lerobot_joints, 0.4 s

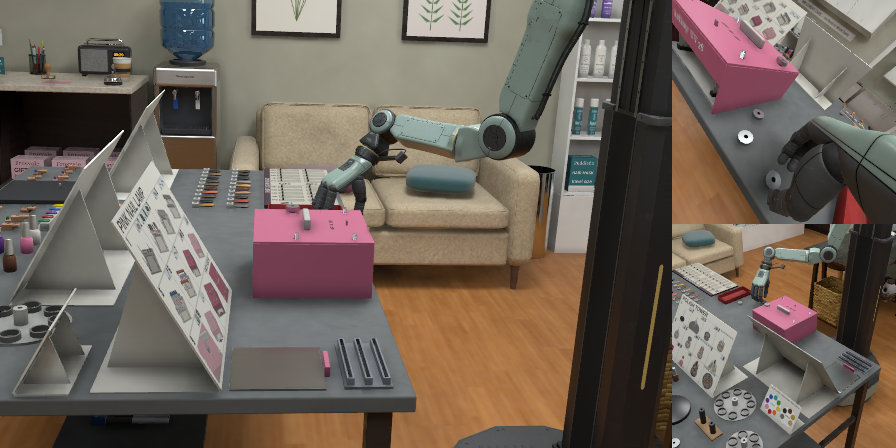R joints 49 12 80 35 -79 -72, 492 -287 41, 0 0 -100, 94 35 0, 40, tips 19 26 148, 28 85 150, 5 85 150, -16 86 145. Torso joints 733. Base. Camera 698 1608 577, -10 -96 -27, -100 9 4
{"j1.pos": 48.9, "j2.pos": 11.7, "j3.pos": 80.2, "j4.pos": 34.8, "j5.pos": -79.2, "j6.pos": -72.0, "grip.pos": 35, "thumb_x.pos": 19.2, "thumb_y.pos": 26.3, "thumb_z.pos": 148.4, "index_x.pos": 27.7, "index_y.pos": 85.3, "index_z.pos": 149.6, "middle_x.pos": 5.0, "middle_y.pos": 85.4, "middle_z.pos": 149.8, "ring_x.pos": -16.5, "ring_y.pos": 85.9, "ring_z.pos": 145.2, "t1.pos": 733.4, "forward.pos": 0.0, "left.pos": 0.0, "turn_left.pos": 0.0}

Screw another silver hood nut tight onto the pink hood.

{"j1.pos": 48.6, "j2.pos": 11.1, "j3.pos": 77.6, "j4.pos": 35.1, "j5.pos": -76.2, "j6.pos": -73.2, "grip.pos": 35, "thumb_x.pos": 18.5, "thumb_y.pos": 26.2, "thumb_z.pos": 148.7, "index_x.pos": 27.6, "index_y.pos": 84.9, "index_z.pos": 149.8, "middle_x.pos": 5.0, "middle_y.pos": 85.5, "middle_z.pos": 149.8, "ring_x.pos": -16.5, "ring_y.pos": 86.0, "ring_z.pos": 145.2, "t1.pos": 733.4, "forward.pos": 0.0, "left.pos": 0.0, "turn_left.pos": 0.0}
